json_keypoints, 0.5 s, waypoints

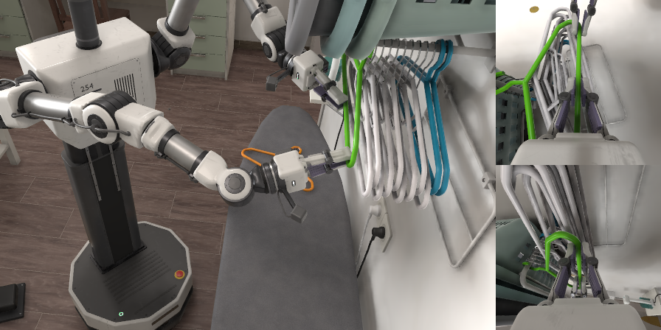R 816 155 1479, 49 84 25, -1 29 -96, 9. L 711 255 1511, 98 -14 -13, -10 21 -97, 9. Camera 1129 -423 2043, -51 51 -69, 66 74 6
{"right": {"points": [757.7, 54.9, 1449.4, 816.3, 151.3, 1492.6, 816.1, 159.6, 1465.0]}, "left": {"points": [593.5, 271.2, 1526.6, 710.0, 257.9, 1497.4, 712.8, 251.8, 1525.4]}}

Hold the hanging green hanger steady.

{"right": {"points": [758.1, 54.9, 1448.8, 816.2, 152.6, 1488.6, 816.2, 158.4, 1469.0]}, "left": {"points": [592.4, 271.1, 1524.8, 707.9, 259.2, 1487.3, 712.5, 250.1, 1530.1]}}
